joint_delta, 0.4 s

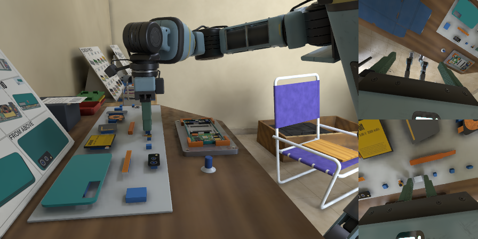R joints 105 57 -71 98 81 -95 55, 532 -343 27, 0 0 -100, -26 -97 0, 29. L joints 139 19 -74 86 -75 112 -108, 500 73 284, 0 0 -100, 0 -100 0, 110. Torso joints 321. Base. Camera 669 261 226, -33 -90 -30, -94 35 -1

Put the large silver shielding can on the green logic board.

R495501499500497505499500 B500500500
